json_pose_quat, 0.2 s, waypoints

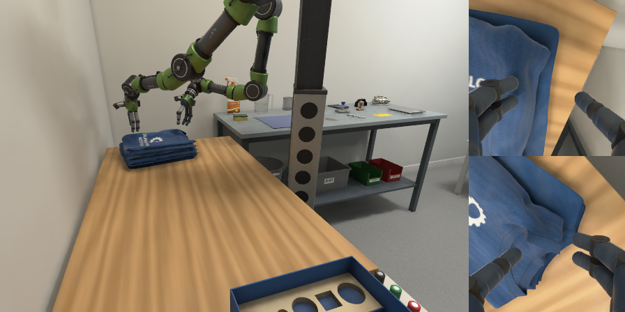R 521 -189 942, 23 25 -94, -12 -95 -28, 56, tips 0 -37 145, 12 36 147, -12 36 146. L 736 -59 943, 11 -10 -99, 67 -73 15, 62, tips 0 40 145, 12 -39 147, -12 -39 147. Base. Camera -36 1163 1284, 18 -92 -35, -98 -19 0
{"right": {"position": [0.521, -0.189, 0.942], "rotation": [0.135, -0.982, 0.076, -0.107], "gripper": 0.056, "thumb": [0.000, -0.037, 0.145], "index": [0.012, 0.036, 0.147], "middle": [-0.012, 0.036, 0.146]}, "left": {"position": [0.736, -0.059, 0.943], "rotation": [0.066, 0.929, 0.363, 0.036], "gripper": 0.062, "thumb": [0.000, 0.040, 0.145], "index": [0.012, -0.039, 0.147], "middle": [-0.012, -0.039, 0.147]}, "base": [0.000, 0.000, 0.000]}

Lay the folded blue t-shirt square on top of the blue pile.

{"right": {"position": [0.535, -0.180, 0.938], "rotation": [0.061, -0.989, -0.072, -0.118]}, "left": {"position": [0.722, -0.058, 0.945], "gripper": 0.063, "index": [0.012, -0.040, 0.147], "middle": [-0.012, -0.040, 0.147]}}
